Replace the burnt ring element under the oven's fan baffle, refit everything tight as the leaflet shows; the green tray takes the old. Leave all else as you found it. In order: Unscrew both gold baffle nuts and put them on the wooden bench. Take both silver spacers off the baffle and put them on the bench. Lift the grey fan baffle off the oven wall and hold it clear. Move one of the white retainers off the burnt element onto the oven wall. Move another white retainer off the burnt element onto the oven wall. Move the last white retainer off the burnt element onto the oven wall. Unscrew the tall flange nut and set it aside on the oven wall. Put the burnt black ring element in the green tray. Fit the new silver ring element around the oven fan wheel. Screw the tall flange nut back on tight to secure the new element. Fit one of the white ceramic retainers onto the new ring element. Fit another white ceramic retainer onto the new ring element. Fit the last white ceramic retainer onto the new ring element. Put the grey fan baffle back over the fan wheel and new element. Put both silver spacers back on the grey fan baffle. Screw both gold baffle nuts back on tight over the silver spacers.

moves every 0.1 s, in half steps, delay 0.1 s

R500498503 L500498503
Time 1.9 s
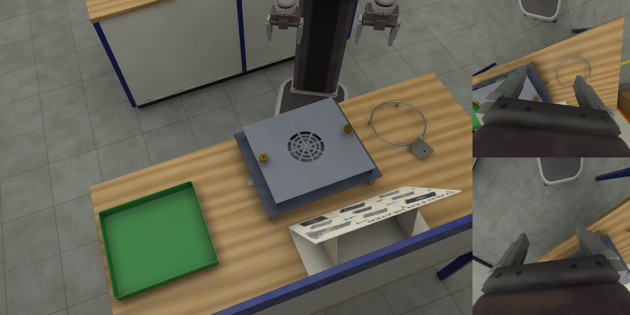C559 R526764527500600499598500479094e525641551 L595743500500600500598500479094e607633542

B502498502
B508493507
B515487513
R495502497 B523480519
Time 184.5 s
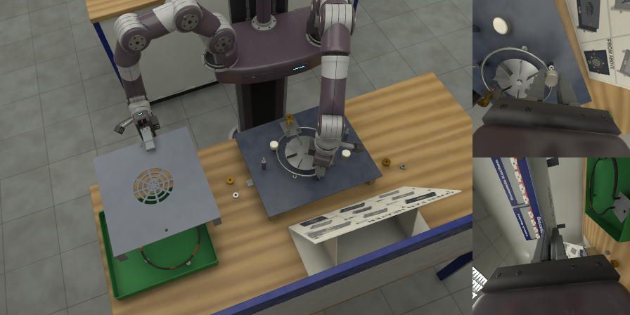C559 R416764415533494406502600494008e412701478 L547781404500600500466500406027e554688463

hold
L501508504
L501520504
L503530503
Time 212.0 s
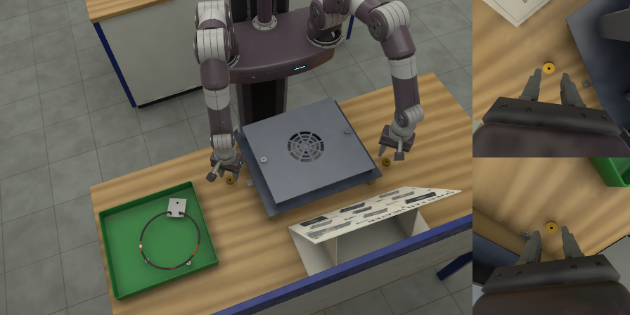C559 R474807413500600500406500533040e472688446 L609805427499600501408499539040e590696468

L501506502
L498500501
hold
hold
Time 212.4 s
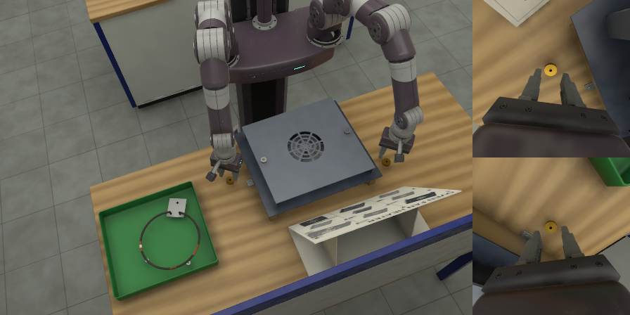C559 R473807413500600500406500533040e472688446 L609806427500600500408500539040e590696467

hold
R498504501 L498504501
R500512500 L500512500
R500522500 L500522500
R500528500 L500528500
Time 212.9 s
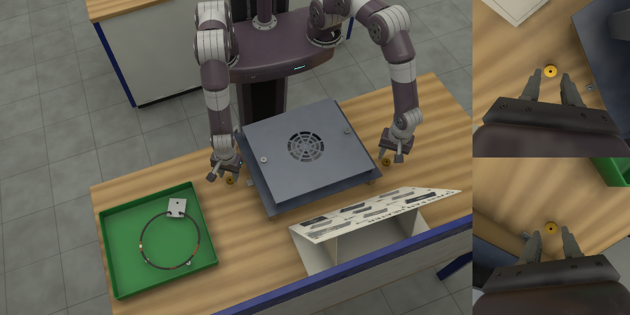C559 R474809413500600500406500533040e472690445 L609808426500600500408500539040e591699466

R500530500 L498530501
R498528501 L500528503
R500520503 L500520503
R500512503 L500512503
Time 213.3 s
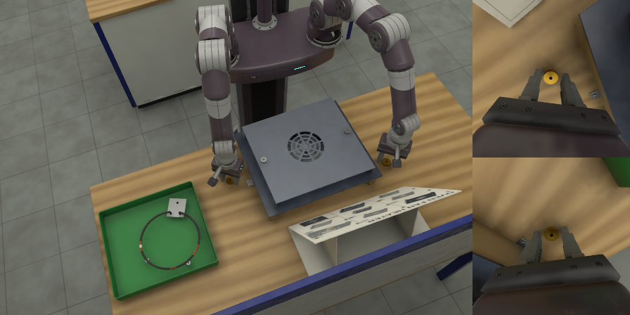C559 R473816413500600500406500533040e472695442 L609815426500600500408500539040e591703464

hold
hold
L498498501
hold
R500498500500500500460 L498498501500500500460
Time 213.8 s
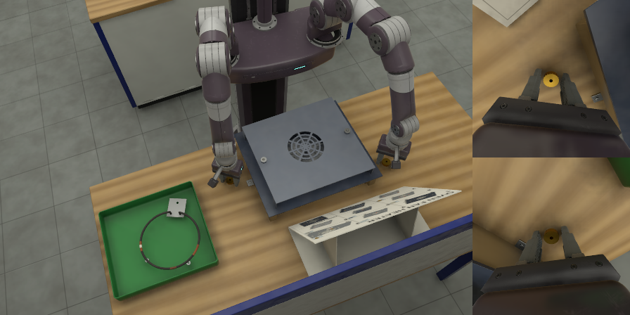C559 R474817413500600500406500533040e472696442 L609816426500600500408500539040e592704464

hold
hold
hold
R500496503 L500496503
R500482503 L500484503
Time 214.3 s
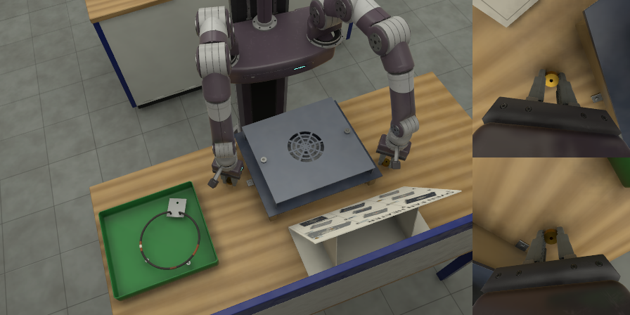C559 R474817413500600500406500533025e472696442 L609816426500600500408500539025e592704464

R500464503 L498466501
R508436503 L491442505500504500500
R521414506 L479420510500506500500
R538404507502498499500 L465412518500506500500
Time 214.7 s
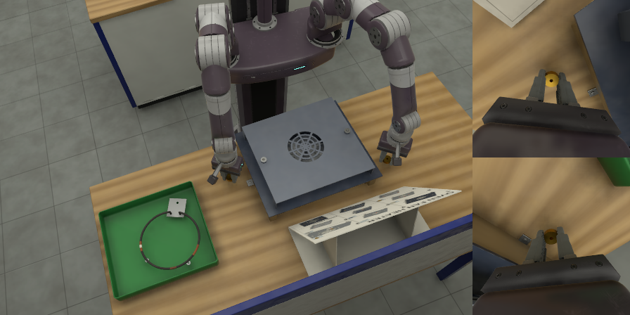C559 R475807413500600499406500533025e473685448 L608807427500600500409500541025e589694468

R553408506 L449418524501506502500
R568416507 L436426527501506502500
R576422508500498500500 L429434531501508502500
R577426509 L426440533501508502500
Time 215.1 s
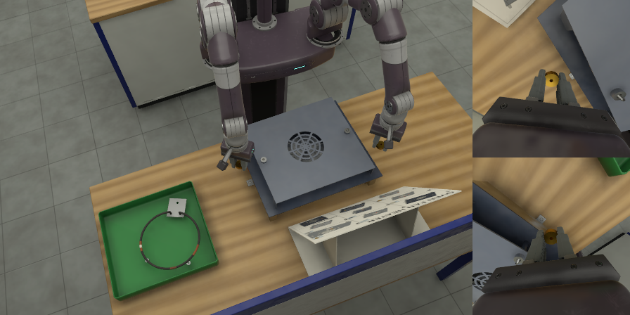C559 R488787414500600500405500532025e480674459 L596790432501600499411501545025e579679477

R576430511502498499500 L424440535501506502500
R559446507 L424442535501506502500
R539464505 L427446532501506502500
R518482503 L446460523503504500500
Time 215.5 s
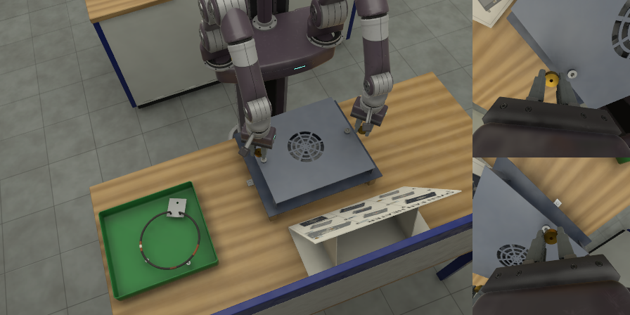C559 R502774416500600500405500531025e485670465 L580778439501600499413501550025e569669487

L464472516
L481486509501502502500
hold
hold
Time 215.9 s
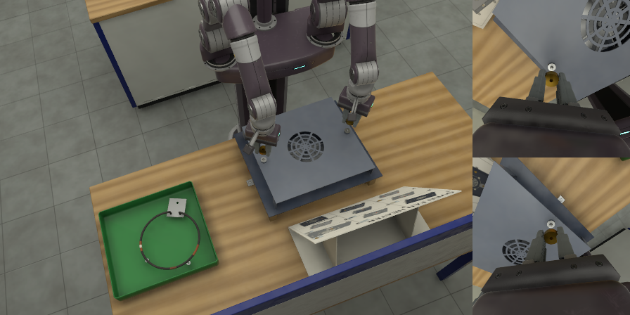C559 R504773416500600500405500531025e485669465 L573773442500600500414501551025e566667490

hold
R500504503 L498504501
R500514503 L498512501
R500524500 L500524503
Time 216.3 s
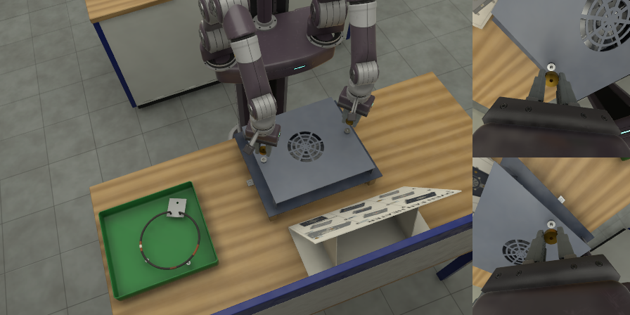C559 R504774416500600500405500531025e485670464 L573774442500600500414500551025e567667489

R500530500 L500530503
R501530502 L500528503
R500524503 L500524503
R498518504 L500518503
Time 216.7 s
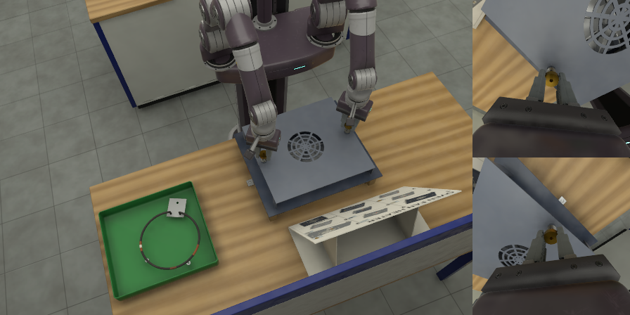C559 R504781416500600500405500531025e486673461 L573780442500600500414500551025e567670486

R498512504 L500512503
R498508501 L500508503
R500504500 L498504501
L498502501
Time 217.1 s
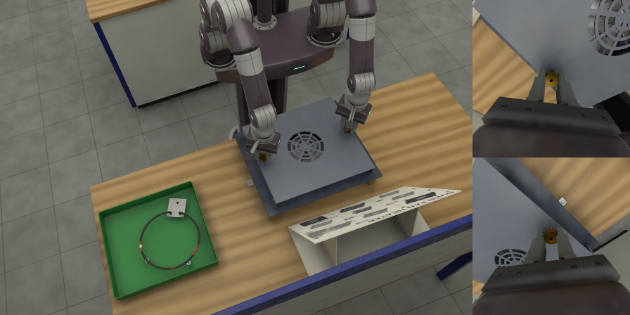C559 R504784416500600500405500531025e487675460 L573783442500600500414500551025e567672484

R501500502
hold
hold
R501500502500550500500 L497500503500550500500
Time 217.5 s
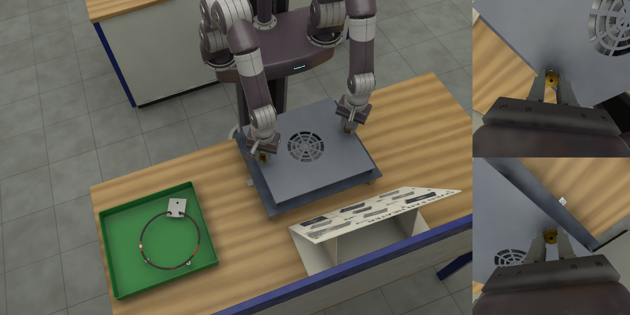C559 R504784416500600500405500531025e487675460 L573783442500600500414500551025e567672484

R501500502500600500500 L498500501500600500500
R501500502498616501500 L498500501500616500500
R501500502498616501500 L497500503501616502500
R501500502500618500500 L497500503501618502500
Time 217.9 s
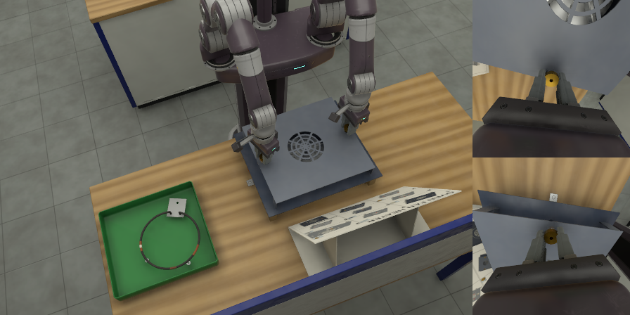C559 R504784416500600500457500590025e487675460 L574783442500600500478500598025e567672484

R501500502500618500500 L497500503501618502500
R501500502500618500500 L497500503501618502500
R501500502500618500500 L498500504501618502500
R501500502498618501500 L498500504501618502500
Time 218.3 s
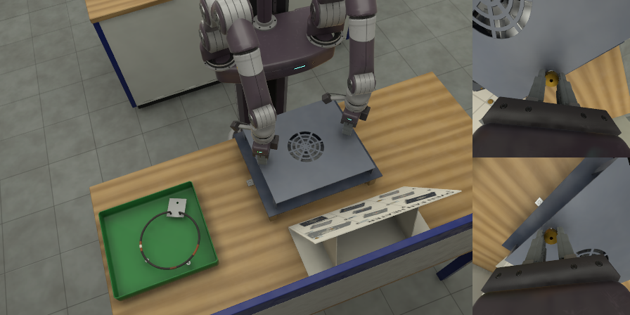C559 R504784416500600500543500590025e487675460 L573783442500600500562500578025e568672484

R500500500500618503500 L498500504501618502500
R500500500500616500500 L498500504501616502500
R500500500498618501500 L498500504500618500500
R500500500498618501500 L498500504500616500500
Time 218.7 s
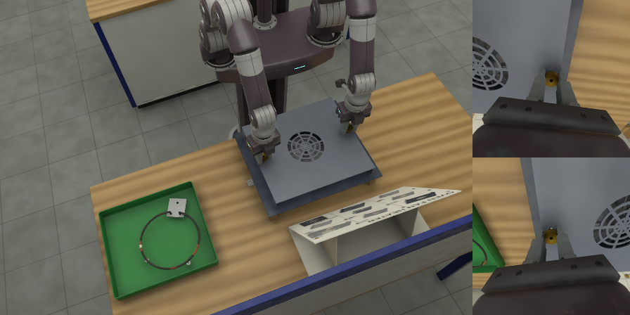C559 R504784416500600500597500523025e487675460 L573783442500600499600500500025e568672484

R500500500498618501500 L498500504502616499500
R500500500498618501500 L498500504500618500500
R500500500498616501500 L498500504500616500500
R500500500498618501500 L498500504502618499500
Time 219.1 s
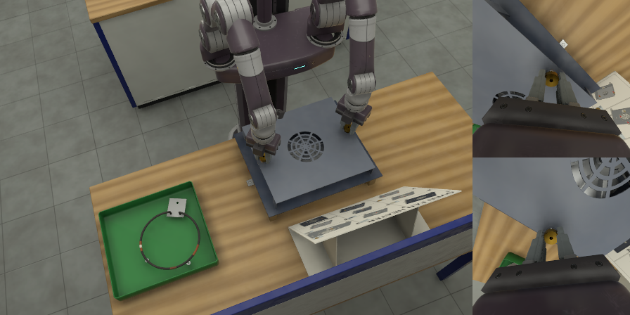C559 R504784416500600500579500439025e487675460 L573784442500600499563500422025e568672484

R500500500500620503500 L500500503502618499500
R500500500500618503500 L500500503500614500500
R500500500498618501500 L500500503500616500500
R498500501498618501500 L500500503500618500500
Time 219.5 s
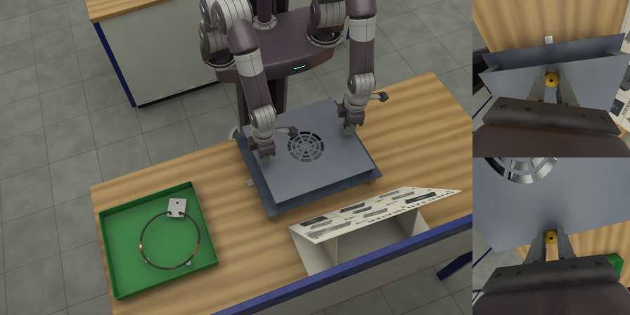C559 R504784416500600500512500401025e487675460 L573784442500600500490500401025e568672484

R498500501500616503500 L500500503500616500500
R498500501500616503500 L500500503500614500500
R498500501498608501500 L500500503500608500500
R498500501498568501500 L500500503500568500500
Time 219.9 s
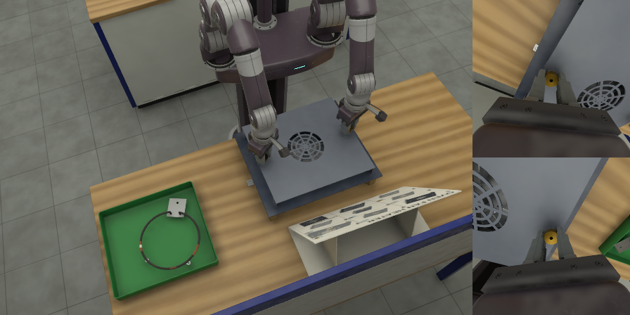C559 R504784416500600500424500434025e487675460 L573784442500600500412500453025e567672484

R498500501500524500500 L500500503500524500500
hold
hold
R500500503500450500510 L500500503500450500510
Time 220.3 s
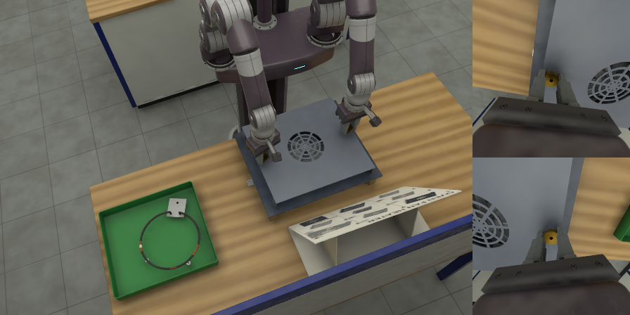C559 R504784416501600500418501443025e487675460 L573784442500600500407500463025e567672484

R500498503500400500500e505496493 L500498503500400500500e502504499
R498498501500382500500 L498498501500384500500
R498498501500382500500 L500496500500382500500
R501498502500382500500 L498498501500382500500
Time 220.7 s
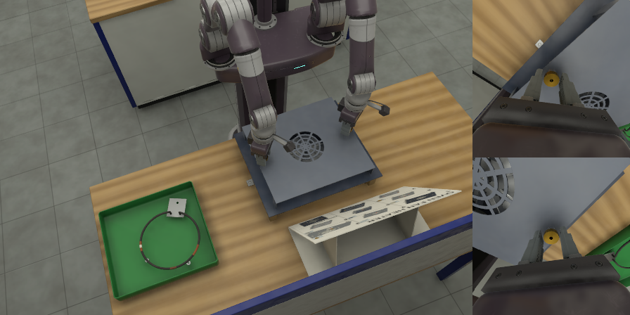C559 R504784416500600500474500403035e487674459 L573784442500600500453500412035e567672484

R501498502502382499500 L498498501502384499500
R498498501502384499500 L500498503502384499500
R498498501500386497500 L498498501500384500500
R500498503500384500500 L498498501500384500500
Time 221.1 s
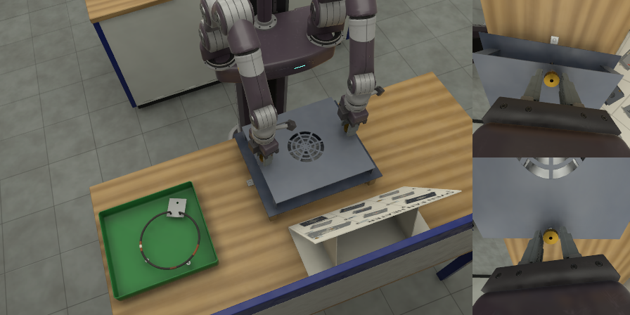C559 R504784416500600500568500427035e487674459 L573783442500600500551500414035e567672484

R500498503500386500500 L500500503500386500500
R498500501502384499500 L501500502500384500500
R498500501502384499500 L500498500500384500500
R498498501500382500500 L498498501500384500500
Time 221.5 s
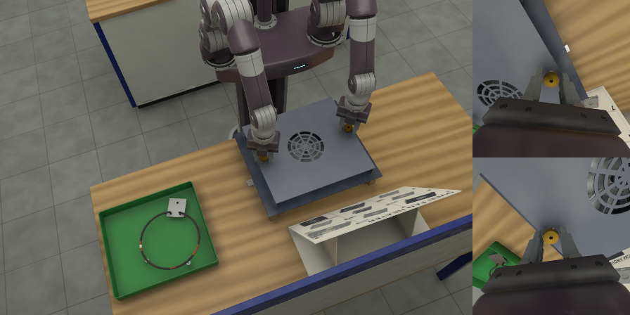C559 R504784416500600500600500506035e487674459 L573783442500600500599500484035e568672484

R500498503500384500500 L498498504502384499500
R500498503500386500500 L500498503502384499500
R500498503502384499500 L500498500500382500500
R500498500502384499500 L498500501500384500500
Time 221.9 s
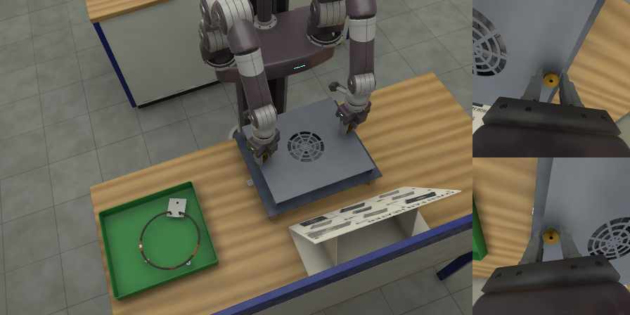C559 R504784416500600500558500582035e487674459 L573783442500600500574500567035e568672484

R500500500500384500500 L498500501499384498500
R500500503499384498500 L500498503499386498500
R498498504500384497500 L500498503500384500500
R498496501500386500500 L500498503500384500500
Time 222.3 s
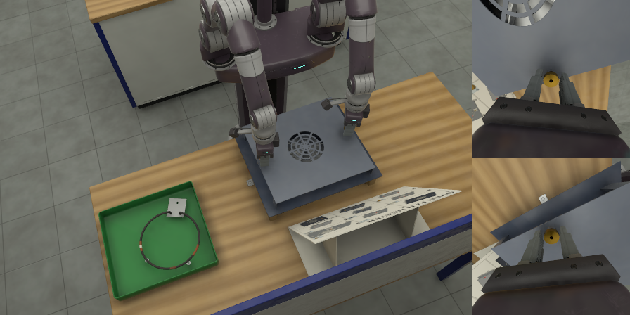C559 R504784416500600500483500598035e487674459 L573784442500600500505500600035e567672484

R500498500500386500500 L498498501499386498500
R500500503500384500500 L498498501499386498500
R500498503500384500500 L498498501500384500500
R498498501502386499500 L500498503500384500500
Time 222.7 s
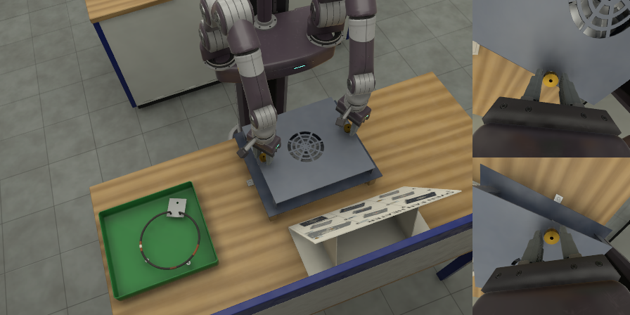C559 R504784416500600500413500549035e487674459 L573784442500600500426500567035e567672484

R498498501500392497500 L501498502499392498500
R500498503499434498500 L500498500499434498500
R500498503500478500500
L500498503500498500500
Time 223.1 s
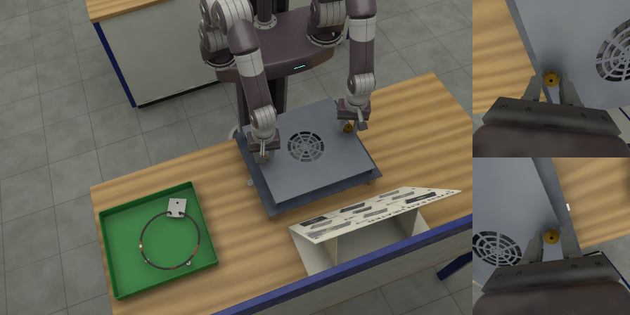C559 R504784416500600500401500488035e487674459 L573783442500600500401500510035e567672484

hold
R498498501500510500465 L498500501500508500465
R498498501500550500500 L498500501500550500500
R500498503498594501500 L500498503500594500500
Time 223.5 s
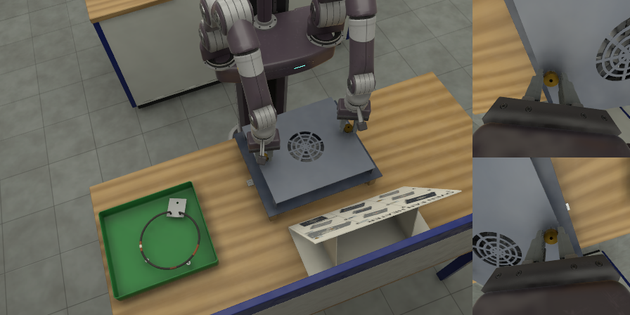C559 R504784416500600501400500504025e487674459 L573784442500600500404500526026e567672484

R500498503498612501500 L498498501500612500500
R501498502498616501500 L498498501500616500500
R501498502498616501500 L498498501498616501500
R501498502498618501500 L498498501501616502500
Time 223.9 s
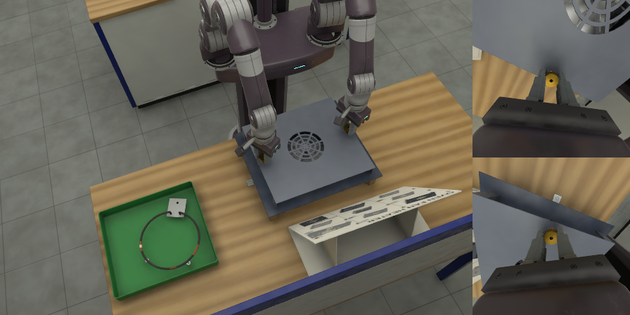C559 R504784416500600500438500579025e487674459 L573784442500600500458500591025e567672484

R501498502500618500500 L497498503501618502500
R501500502500616500500 L497498503501616502500
R501500502498616501500 L497498503501616502500
R501500502498614501500 L498498504501614502500
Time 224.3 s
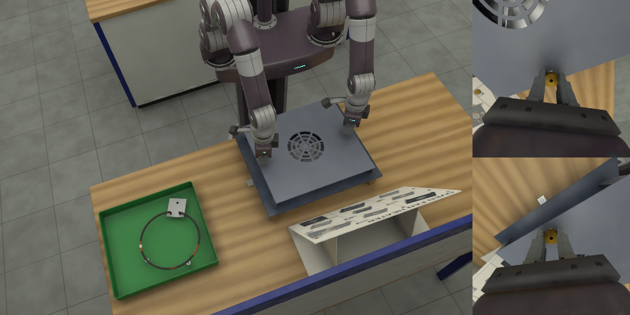C559 R504784416500600500523500597025e487674459 L573784442500600500545500589025e567672484

R501498502500616500500 L498498504501616502500
R501498502500616500500 L498498504501614502500
R500498500498618501500 L498498504501616502500
R500498500498618501500 L498498504501618502500
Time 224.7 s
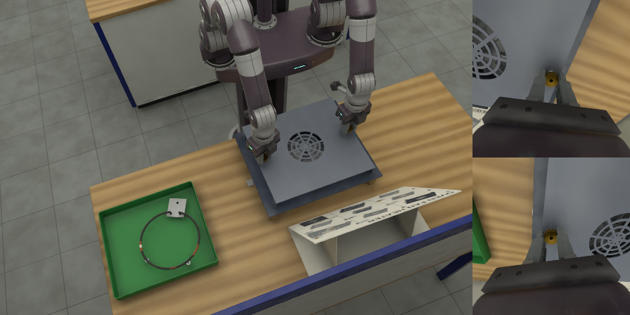C559 R504784416500600500590500543025e487674459 L573784442500600500598500522025e568672484

R500500500498618501500 L498498504500616500500
R500500500498616501500 L498498504500614500500
R500498500498616501500 L498498504503616500500
R500498500498616501500 L498498504502616499500
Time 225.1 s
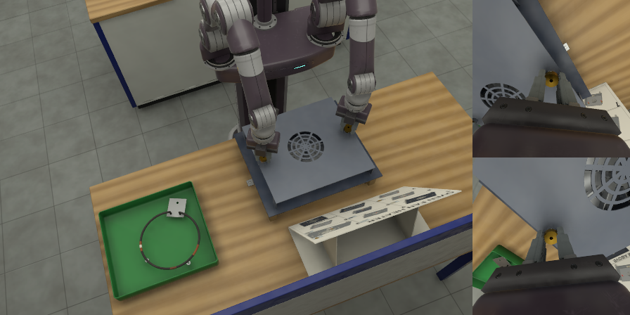C559 R504784416500600500590500457025e487674460 L573784442500600500578500438025e568672484

R500498500500618503500 L500498503500616500500
R500498500500616503500 L500498503500614500500
R500498500500616503500 L500498503500616500500
R498498501498616501500 L500498503500616500500
